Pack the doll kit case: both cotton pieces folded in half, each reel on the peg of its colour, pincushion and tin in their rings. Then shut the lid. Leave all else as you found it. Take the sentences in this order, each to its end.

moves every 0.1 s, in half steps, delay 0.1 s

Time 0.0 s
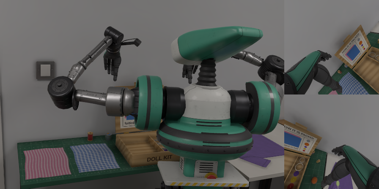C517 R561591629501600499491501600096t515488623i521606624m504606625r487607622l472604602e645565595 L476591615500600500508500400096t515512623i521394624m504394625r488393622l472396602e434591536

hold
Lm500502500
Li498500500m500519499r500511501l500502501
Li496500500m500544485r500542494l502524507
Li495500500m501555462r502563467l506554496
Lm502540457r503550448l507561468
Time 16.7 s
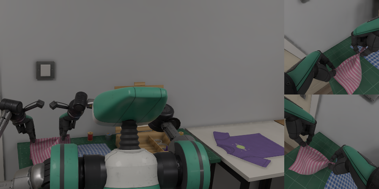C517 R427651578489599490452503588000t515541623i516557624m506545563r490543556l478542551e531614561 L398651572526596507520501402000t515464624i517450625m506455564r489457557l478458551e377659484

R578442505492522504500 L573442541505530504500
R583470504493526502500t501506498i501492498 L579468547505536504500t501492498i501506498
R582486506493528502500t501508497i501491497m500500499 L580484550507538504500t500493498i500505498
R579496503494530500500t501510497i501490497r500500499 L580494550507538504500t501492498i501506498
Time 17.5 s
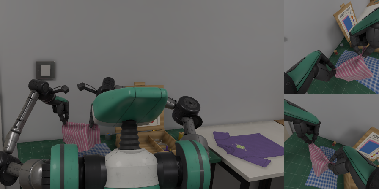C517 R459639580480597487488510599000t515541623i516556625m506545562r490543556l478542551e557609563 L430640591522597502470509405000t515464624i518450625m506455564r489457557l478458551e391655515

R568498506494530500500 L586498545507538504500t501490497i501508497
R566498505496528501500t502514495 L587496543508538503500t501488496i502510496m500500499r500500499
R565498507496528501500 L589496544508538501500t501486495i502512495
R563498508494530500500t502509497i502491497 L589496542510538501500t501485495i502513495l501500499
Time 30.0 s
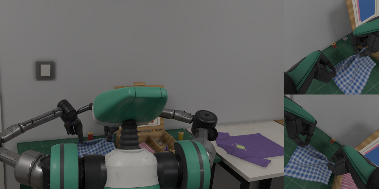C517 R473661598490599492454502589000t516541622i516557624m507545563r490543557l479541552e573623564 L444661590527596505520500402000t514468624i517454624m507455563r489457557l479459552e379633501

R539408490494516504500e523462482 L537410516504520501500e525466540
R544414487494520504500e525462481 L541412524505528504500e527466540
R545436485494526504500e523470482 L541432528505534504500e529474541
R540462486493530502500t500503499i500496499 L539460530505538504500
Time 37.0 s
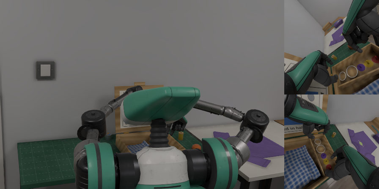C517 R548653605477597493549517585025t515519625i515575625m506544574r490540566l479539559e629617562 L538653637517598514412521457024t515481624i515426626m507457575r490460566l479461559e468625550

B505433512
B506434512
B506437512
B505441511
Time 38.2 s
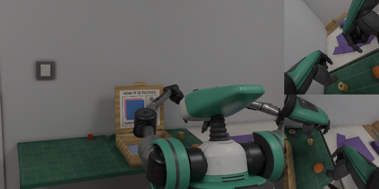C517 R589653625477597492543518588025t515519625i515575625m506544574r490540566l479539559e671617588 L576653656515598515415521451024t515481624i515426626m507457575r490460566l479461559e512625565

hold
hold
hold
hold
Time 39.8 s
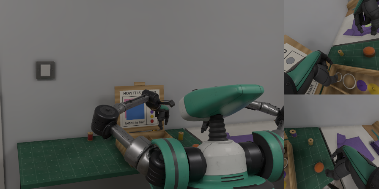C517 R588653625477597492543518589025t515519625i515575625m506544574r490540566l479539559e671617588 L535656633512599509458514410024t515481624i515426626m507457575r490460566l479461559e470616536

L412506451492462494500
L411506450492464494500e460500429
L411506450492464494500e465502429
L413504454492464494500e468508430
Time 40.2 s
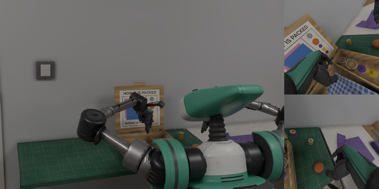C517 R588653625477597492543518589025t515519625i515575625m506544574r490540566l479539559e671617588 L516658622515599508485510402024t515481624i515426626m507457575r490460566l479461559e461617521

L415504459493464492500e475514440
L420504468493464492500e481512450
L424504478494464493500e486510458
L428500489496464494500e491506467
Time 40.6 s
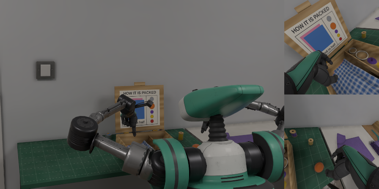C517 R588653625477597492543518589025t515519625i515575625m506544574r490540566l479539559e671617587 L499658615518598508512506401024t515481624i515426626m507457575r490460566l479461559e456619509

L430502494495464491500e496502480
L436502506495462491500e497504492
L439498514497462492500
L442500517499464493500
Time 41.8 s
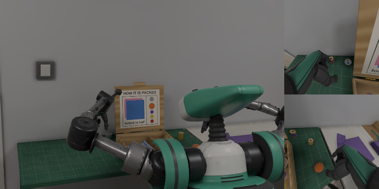C517 R588653625477597492543518589025t515519625i515575625m506544574r490540566l479539559e671617588 L461658624524594524578496438024t515481624i515426626m507457575r490460566l479461559e457619511

L442498517503464493500
L443500518505464494500
L448502518504466495500
L467516518503476497500
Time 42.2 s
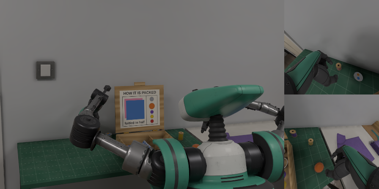C517 R588653625477597492543518589025t515519625i515575625m506544574r490540566l479539559e671617588 L447658629521592534593492464024t515481624i515426626m507457575r490460566l479461559e459619517

L485528517503486499500e507502519
L497522512e506498511
hold
hold
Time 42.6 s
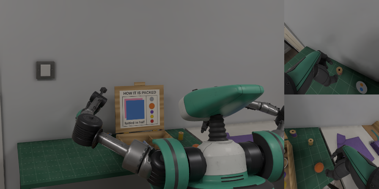C517 R588653625477597492543518589025t515519625i515575625m506544574r490540566l479539559e671617587 L446663632520591536595492469024t515481624i515426626m507457575r490460566l479461559e460619520

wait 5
L502500501
hold
hold
hold
L500518509
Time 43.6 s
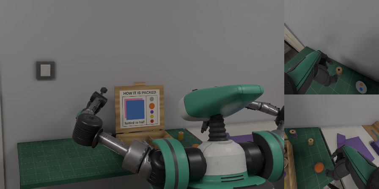C517 R588653625477597492543518589025t515519625i515575625m506544574r490540566l479539559e671617587 L446663632519591536595492469024t515481624i515426626m507457575r490460566l479461559e460619520

L502536519
L503542521
L505536518
L505532513
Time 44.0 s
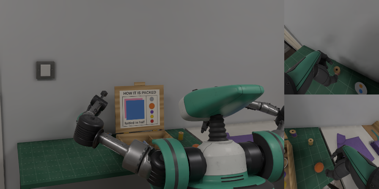C517 R588653625477597492543518588025t515519625i515575625m506544574r490540566l479539559e671617587 L446669635520591536595492469024t515481624i515426626m507457575r490460566l479461559e461621523

L506528511
L504516506
hold
hold
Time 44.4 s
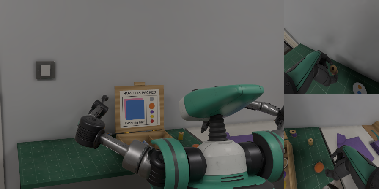C517 R588653625477597492543518589025t515519625i515575625m506544574r490540566l479539559e671617587 L447674637520591536595492469024t515481624i515426626m507457575r490460566l479461559e461623526

Lt500498501i500504500
Lt500496501i500506500
L500500500t500496500i500506500
Lt500495500i500506500
Lt500495500i500506500
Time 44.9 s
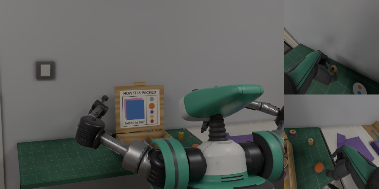C517 R588653625477597492543518589025t515519625i515575625m506544574r490540566l479539559e671617587 L447675637520591536595492469017t515476624i515433626m507457575r490460566l479461559e461623526

Li500506500
Lt500499499i500502499
Lt500494498i501507498m500500499r500500499
Lt501488497i502512496m500500497r500500497l500500497
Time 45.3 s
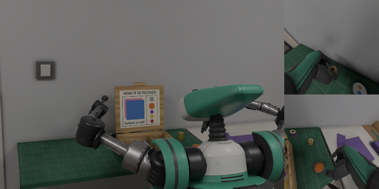C517 R588653625477597492543518589025t515519625i515575625m506544574r490540566l479539559e671617587 L447675637520591536595492469014t516475624i515436625m507457574r490460566l479461559e461623526

Lt501485497i502514496
L501496498m500500497r500500497
L498486495i502514496m500500497r500500497l501499498
L498472490t500486496m500500497l501499498
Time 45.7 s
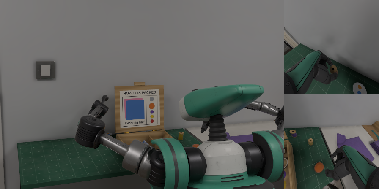C517 R588653625477597492543518589025t515519625i515575625m506544574r490540566l479539559e671617587 L447674637520591536595492469012t516473624i515436625m507457571r490460562l479460556e461623525

L500454480500506500500m500500497r500500497l501499498e493484477
L509446471500514500500m500500497l500500498e488482464
L523458469500524500500m500500497r500499497l500500498e485490460
L539476476500534500500e485500465
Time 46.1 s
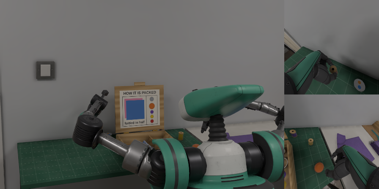C517 R588653625477597492543518589025t515519625i515575625m506544574r490540566l479539559e671617588 L449664632523591534591492460012t515473624i515436625m507457567r490459559l479460553e459620519

L546484481500538500500m500500497r500499498l500499498e491504472
L548486482498538499500e492504474
L549486480499536497500e492504474
L549486480501536498500m500499499r499499499e493504477
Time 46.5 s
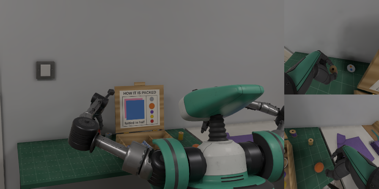C517 R588653625477597492543518588025t515519625i515575625m506544574r490540566l479539559e671617587 L460661628532591527577491437012t515473624i515436625m507457564r490459557l478459551e457621513

L549486480500538500500
L549486480498538499500
L550486483498538499500
L550486483501538498500
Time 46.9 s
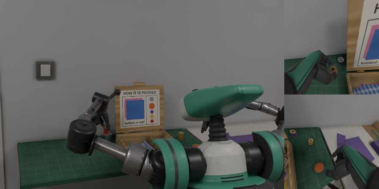C517 R588653625477597492543518589025t515519625i515575625m506544574r490540566l479539559e671617587 L469659624537591518560491421012t515473624i515436625m507456563r490458556l478459551e456621510

L549488480501538498500
L549486480500536500500
L552486482498536499500
L557488482498538499500
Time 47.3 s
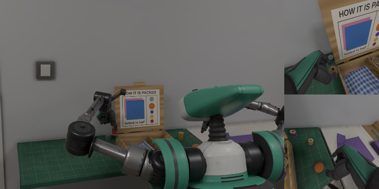C517 R588653625477597492543518589025t515519625i515575625m506544574r490540566l479539559e671617587 L481656619541591506534491406012t515473624i515436625m507456563r490458556l478459551e456623509

L561490482500538500500e500496504
L566492480500538500500e502494510
L573490481500536500500e504496515
L580494479500536500500e505498518
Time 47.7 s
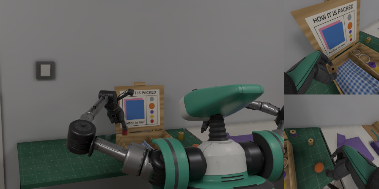C517 R588653625477597492543518589025t515519625i515575625m506544574r490540566l479539559e671617587 L495654614541591494507491401012t515473624i515436625m507456563r490458556l478459551e456622511

L586496480500538500500e506496520
L592498481501538498500e508494526
L595500480501536498500
L597498481500536500500
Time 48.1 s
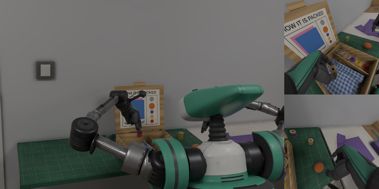C517 R588653625477597492543518589025t515519625i515575625m506544574r490540566l479539559e671617588 L514654610538591484479491403012t515473624i515436625m507456563r490458556l478459551e458621516

L597500481500536500500
L600500480501536498500e520490542
L600500480501538498500
L597498481501536498500
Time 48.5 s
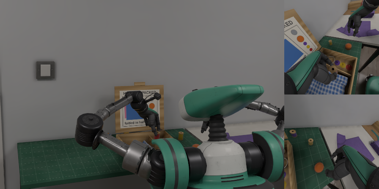C517 R588653625477597492543517589025t515519625i515575625m506544574r490540566l479539559e671617587 L535653605532591474454492412012t515473624i515436625m507456563r490458556l478459551e462619525

L590504482500534500500
L578506483500530500500
L552520488501520498500
L525530494501508498500e506508511
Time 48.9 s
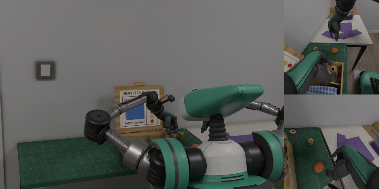C517 R589653625477597492543518588025t515519625i515575625m506544574r490540566l479539559e671617587 L551656602526591468436492423012t515473624i515436625m507456563r490458556l478459551e467621535

L508524497
L503508499500500500500
hold
hold
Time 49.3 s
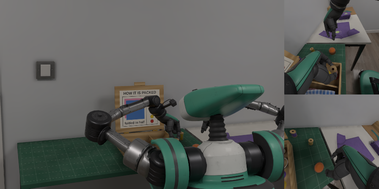C517 R588653625477597492543518589025t515519625i515575625m506544574r490540566l479539559e671617587 L552659601526591468435492424012t515473624i515436625m507456563r490458556l478459551e468621535

hold
L496516498502500496500
L495534496
L495536496502500496500
L496526498
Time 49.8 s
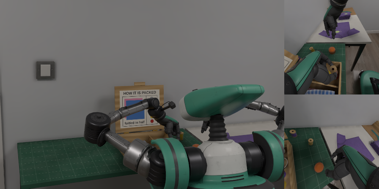C517 R588653625477597492543518589025t515519625i515575625m506544574r490540566l479539559e671617587 L551663601528591468435493424012t515473624i515436625m507456563r490458556l478459551e466624534

L500520500
L500518500
L500518500
L500522500
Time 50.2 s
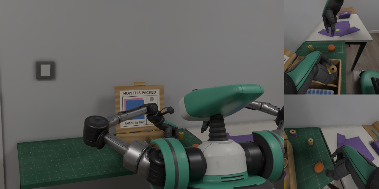C517 R588653625477597492543518589025t515519625i515575625m506544574r490540566l479539559e671617587 L551668601529591469435494424012t515473624i515436625m507456563r490458556l478459551e466626534

L500526500e498504499
L500526500e498504499
L500514500e498504499
hold
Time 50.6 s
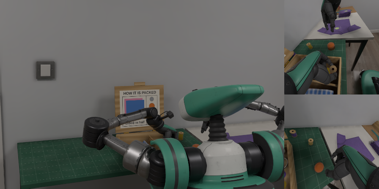C517 R588653625477597492543518589025t515519625i515575625m506544574r490540566l479539559e671617588 L551673601529591469435494424012t515473624i515436625m507456563r490458556l478459551e465627534

hold
hold
R516498508501492498500 Lt501493499i501507498
R533496515502484496500 L501498498t499500500i500500501
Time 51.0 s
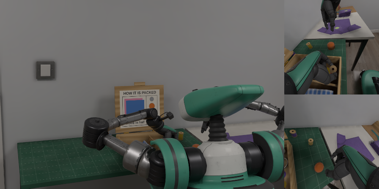C517 R589653625477597492543517589025t515519625i515575625m506544574r490540566l479539559e671617588 L551673601529591469435494424012t515473624i515436625m507456563r490458556l478459551e465627534

R551494523503474495500 L501484498t500501500i500499500
R562492528503468493500 L502464501t500501500i500499500
R567492531506466492500 L503440508502498501500t500502500i500499499
R564494529506468492500 L507428519504498502500t500503500i500498500e517464512
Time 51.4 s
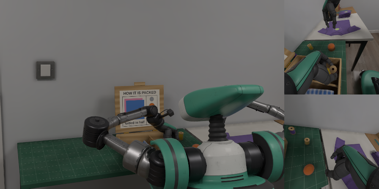C517 R602652631484598490522514597025t515519625i515575625m506544574r490540566l479539559e681623581 L551666602528591470436494424015t515475624i515434626m507456563r490458556l478459551e466625534

R551494523505474494500 L517448550509496504500t500506500i500493500m500501504r500500503l500501502
R536496517504480495500 L523480583514492508500t500504500m500501507r500501504l501502505
R520498509 L527498598517488510500t500502500m499501507r501503505l500501504
L528498601519484511500m499500506r500501505
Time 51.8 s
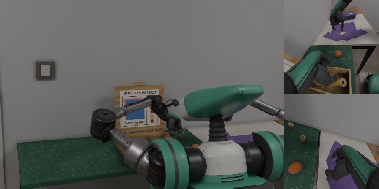C517 R610651635489599490508511599025t515519625i515575625m506544574r490540566l479539559e686625576 L555660614526594477439497421023t515480624i515428626m507457568r490459560l478460555e472621540

L528492601520482514500m499500504r500500504l500500502e564472547
L529490599521482516500m500500502r500499503e573468547
L531486600521482516500m500500502r500500502e580472546
L531486600520480518500r500500502l500500502
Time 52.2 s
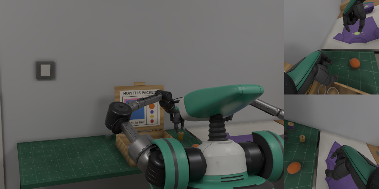C517 R610651635489599490508510599025t515519625i515575625m506544574r490540566l479539559e686626576 L561658639516598494450503413023t515480624i515427626m506457573r490460565l478460557e490615553

L528486597520480518500m500499501
R500498500 L524490586518482517500l501500501
L516508560512488512500l501500501
L509526533507494508500
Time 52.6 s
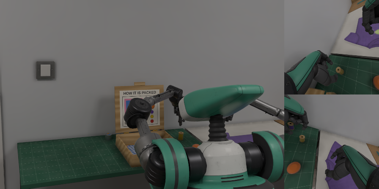C517 R610651635489599490508510599025t515519625i515575625m506544574r490540566l479539559e686626576 L566657656505600506460508409023t515480624i515427626m506456574r490460566l479460559e507614561

L502524514l500501501
hold
hold
hold
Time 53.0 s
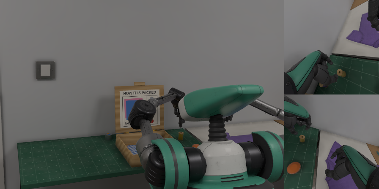C517 R610651635489599490508511599025t515519625i515575625m506544574r490540566l479539559e686626576 L567660658503600508460509409023t515480624i515427626m506456574r490460566l478461560e508616561

hold
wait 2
L500522500t500501500i500499500
L502546501e497510501
L502552501e498514504
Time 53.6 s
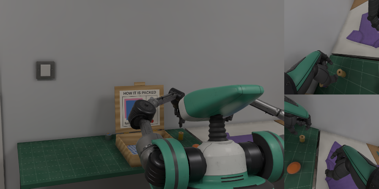C517 R610651635489599490508511599025t515519625i515575625m506544574r490540566l479539559e686626576 L567663658503600508460509409024t515480624i515426626m506456574r490460566l478461560e508617562

L502542501
L500538500
L500532500
L498520499500498500500
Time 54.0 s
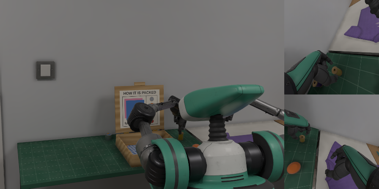C517 R610651635489599490508511599025t515519625i515575625m506544574r490540566l479539559e686626576 L567673659503600508460509409025t515481624i515426626m506456574r490460566l478461560e508620562

hold
hold
hold
Lt500497500i500504499
